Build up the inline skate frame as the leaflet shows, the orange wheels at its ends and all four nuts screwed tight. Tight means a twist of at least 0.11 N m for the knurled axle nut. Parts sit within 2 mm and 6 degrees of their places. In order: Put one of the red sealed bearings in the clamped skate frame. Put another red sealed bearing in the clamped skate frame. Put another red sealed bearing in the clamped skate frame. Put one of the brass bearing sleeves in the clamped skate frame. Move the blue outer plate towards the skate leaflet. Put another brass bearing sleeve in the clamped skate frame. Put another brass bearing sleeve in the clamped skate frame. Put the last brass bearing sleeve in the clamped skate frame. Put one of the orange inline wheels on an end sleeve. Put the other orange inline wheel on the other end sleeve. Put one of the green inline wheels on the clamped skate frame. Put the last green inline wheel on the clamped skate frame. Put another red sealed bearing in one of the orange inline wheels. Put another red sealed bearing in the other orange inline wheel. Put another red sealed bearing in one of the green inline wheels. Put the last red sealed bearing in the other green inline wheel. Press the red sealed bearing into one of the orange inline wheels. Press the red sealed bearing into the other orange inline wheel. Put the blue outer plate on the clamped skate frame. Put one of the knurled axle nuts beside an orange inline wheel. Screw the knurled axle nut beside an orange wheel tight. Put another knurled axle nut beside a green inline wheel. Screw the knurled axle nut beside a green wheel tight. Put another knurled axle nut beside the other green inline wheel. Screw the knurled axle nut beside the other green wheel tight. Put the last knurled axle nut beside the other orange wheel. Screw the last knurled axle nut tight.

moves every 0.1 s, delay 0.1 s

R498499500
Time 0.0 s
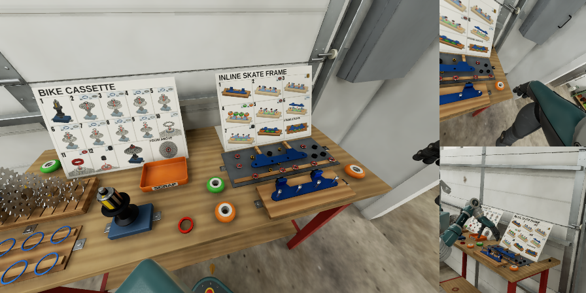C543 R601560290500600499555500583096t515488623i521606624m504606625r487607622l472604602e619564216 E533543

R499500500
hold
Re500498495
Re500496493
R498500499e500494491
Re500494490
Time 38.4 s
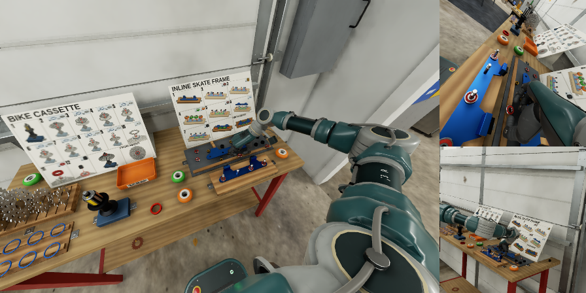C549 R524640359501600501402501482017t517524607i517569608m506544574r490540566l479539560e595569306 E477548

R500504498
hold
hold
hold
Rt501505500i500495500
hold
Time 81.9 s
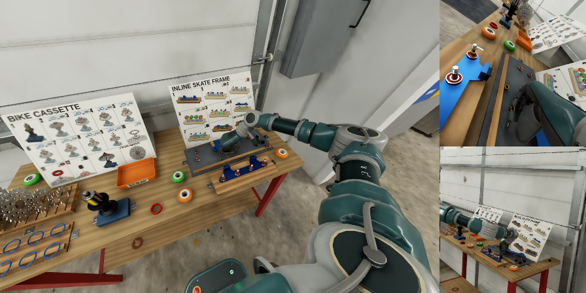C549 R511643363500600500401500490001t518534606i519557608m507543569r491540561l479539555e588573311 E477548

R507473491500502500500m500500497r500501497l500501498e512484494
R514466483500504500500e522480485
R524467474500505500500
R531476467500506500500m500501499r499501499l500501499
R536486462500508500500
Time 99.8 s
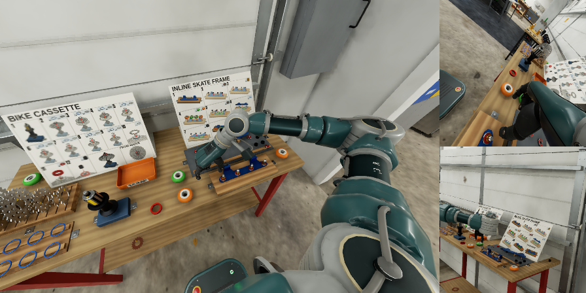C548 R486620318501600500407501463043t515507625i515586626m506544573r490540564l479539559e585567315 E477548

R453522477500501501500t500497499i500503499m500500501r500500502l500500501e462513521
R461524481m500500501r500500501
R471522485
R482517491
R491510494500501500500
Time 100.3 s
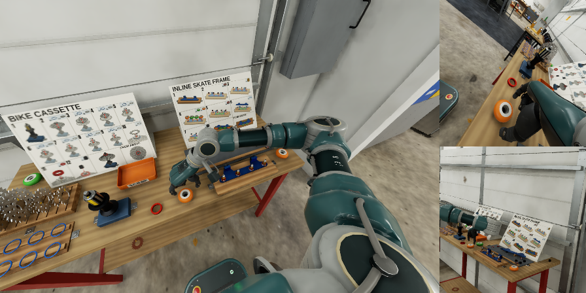C548 R468631310501600500407501464047t515505624i515589625m506544574r490540566l478539560e571573322 E477548

R496504497
hold
hold
hold
R500503499
R500507499
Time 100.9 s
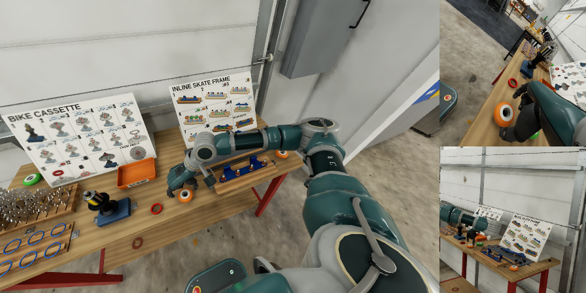C548 R467633310501600500407501464047t515504624i515589625m506544574r490540566l478539560e568575323 E477548

R499510499
R499510499
R499509499
R500508498
R500507498
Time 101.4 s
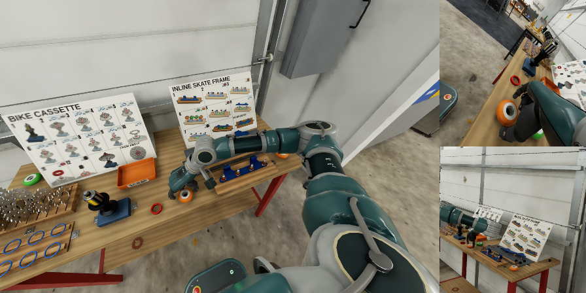C548 R467638310501600500407501464047t515504624i515589625m506544574r490540566l478539560e568577322 E477548

R500505499
R499502499
hold
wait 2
Rt500506500i500493500
hold
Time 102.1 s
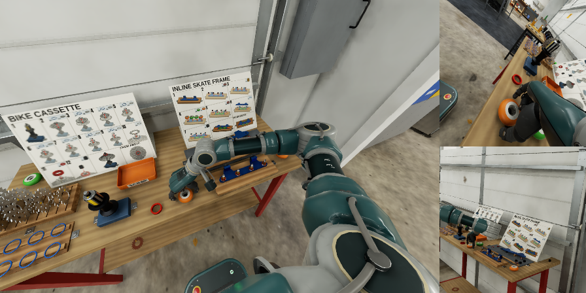C548 R467640310501600500407501464047t515505624i515589625m506544574r490540566l478539560e568579322 E477548

Rt500506500i500494500
Rt500505500i500494500
Rt500504500i500495500
Rt500500501i500499500
Rt500506500i500494500m500500499r500500499l500500499
Rt501512499i501489499m500500497r500500497l501500497
Rt501515499i501486499
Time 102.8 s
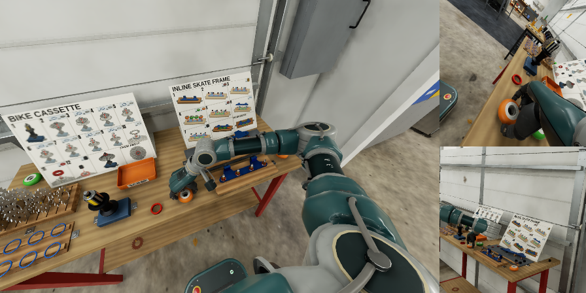C548 R467640310501600500407501464036t515511625i515581625m506544573r490540565l478539559e568579322 E477548

Rm500500497r500500497l501501497
Rt500515498i501484498m500500497r500500497
Rm500500497l500500498
Rm500500497r500500497l500500498
hold
Rt501515498m500500497r500501497l500501498
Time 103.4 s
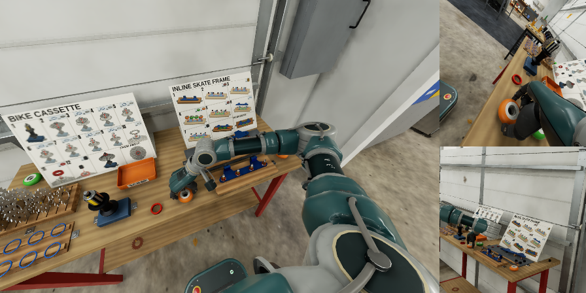C548 R467640310501600500407501464034t515512624i515580625m506544567r490540560l479540554e568578322 E477548

R500497499
R500492499m500500497l500501498
R504482500m500501498r499501498
R511471503501501500500
R522465508
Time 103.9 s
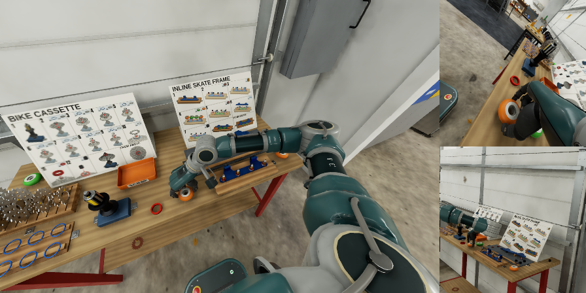C549 R468635310501600500407501465035t515512624i515580625m506545564r490541557l478541552e569577322 E477548

R534466513500502500500m500500499r500502499
R545474518500503500500e544480478
R553485522500504500500e547482471
R556493523500505500500
R557497524499506499500
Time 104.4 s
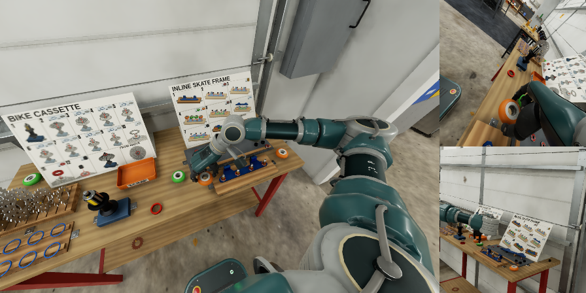C548 R490621319500600501405500470035t515512624i515580625m506545563r490543556l478541551e588567313 E477548

R558500524499507499500
R558500524500507499500
R558500523500507499500
R558499524500506499500
R557500524500505500500
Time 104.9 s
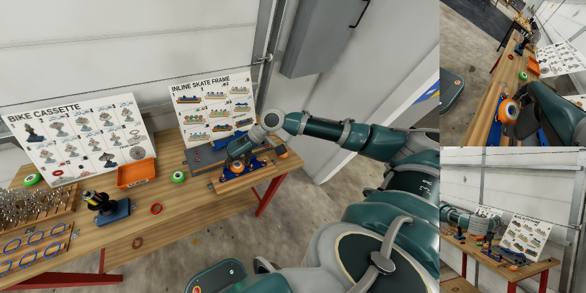C548 R524621333501600500401501483035t515512624i515580625m506545563r490543556l478541551e608561291 E477548

R556500523500505500500
R550501520500504499500
R541503516500503499500
R528506511
R516508506
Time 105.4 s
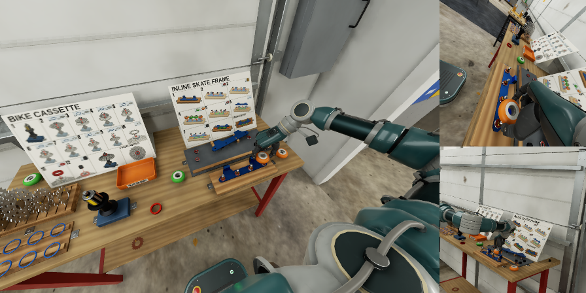C548 R546622343500600500401500489035t515512624i515580625m506545563r490543556l478541551e612558283 E477548

R507507502501501499500
hold
hold
hold
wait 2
R499500499
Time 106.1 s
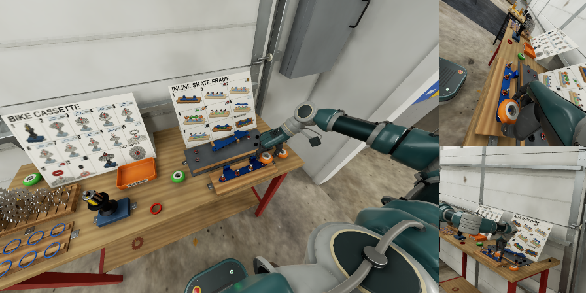C548 R549624344501600501401501490035t515512624i515580625m506545563r490543556l478541551e613558282 E477548

R499502499
R500503499
R500505498
R499507498
R499509498
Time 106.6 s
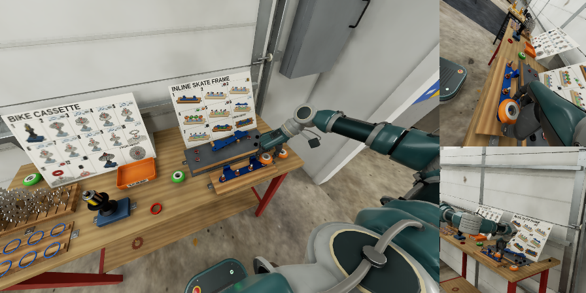C548 R549627344501600501401501490035t515512624i515580625m506545563r490543556l478541551e612558283 E477548

R499511499
R499512499
R499512499
R500509499
R500505499500500500500
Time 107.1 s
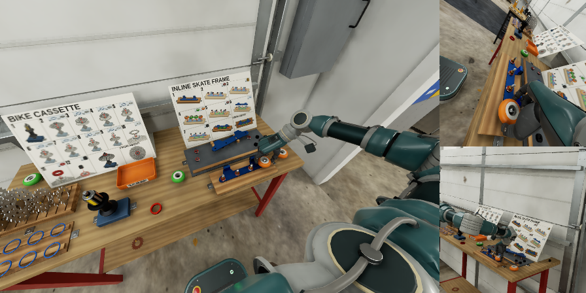C548 R549633344501600501401501490035t515512624i515580625m506545563r490543556l478541551e612559284 E477548

hold
R499500499
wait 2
Rt500508500i501492500
Rt500501500i500500501
Rt500499500i500501500
Rt500499500i500501500
Rt500498500i500502500
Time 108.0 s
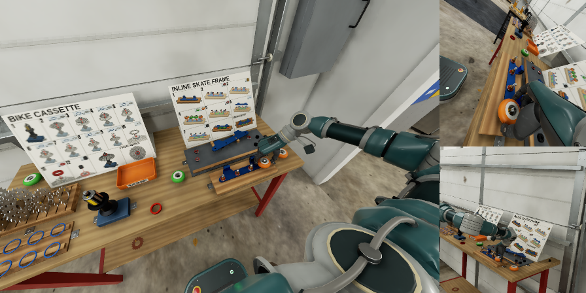C548 R549633344501600500401501490037t516511624i515582626m506545563r490543556l478541551e611559285 E477548

Rt500497500i500503500
Rt500493500i500507500m500499504r500498504l500499502
Rt500495500m500499506l501498505
Rm500500507r500498507
Rm500500506r500500504l500499502
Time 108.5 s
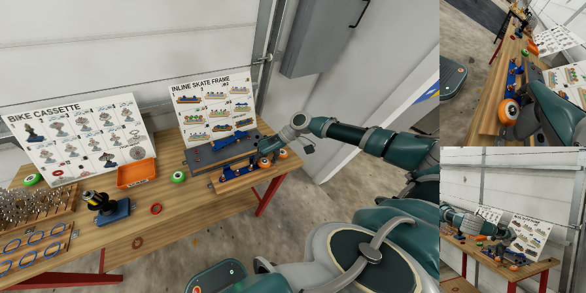C548 R549634344501600500401501490046t516505624i515589626m506544567r490541559l479540555e611559285 E477548

R500496498m500500505r500500503l500500502
R500491498m500500504r500500502
R501486500m500500502r500500502
R504482503r500500502l500500502
R512484508500501500500
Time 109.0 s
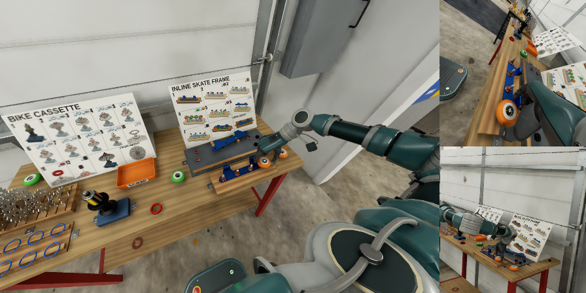C548 R550629345501600501401501490047t516504624i515589626m506544574r490541565l478539558e612558283 E477548

R522491514500502500500r500499501
R533498521500503500500r500499501l501500501
R542501527500504500500
R542504528500504500500
R537510524500504500500
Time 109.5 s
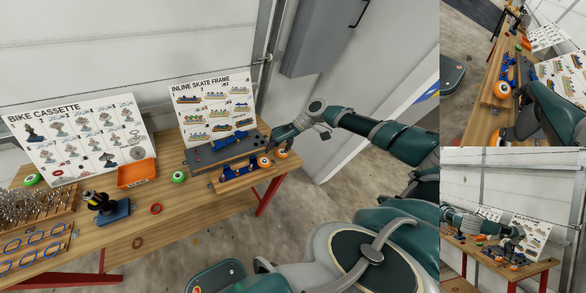C548 R568627357500600500400500496047t516504624i515589626m506544574r490540566l479539560e611559286 E477548

R526514516
R515512509500501499500
R506508503
R502503500
hold
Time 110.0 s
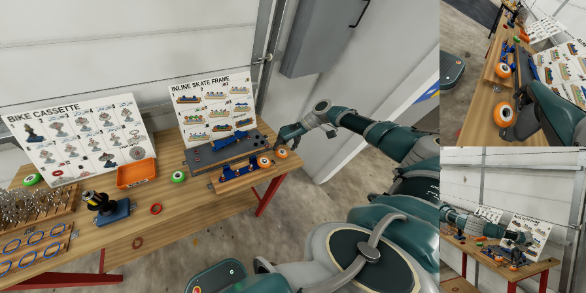C549 R576632362501600500400501498047t516504624i515589626m506544574r490540566l479539560e609562289 E477548

hold
hold
R499502499
R499506499500501500500
R499509499
R499509498
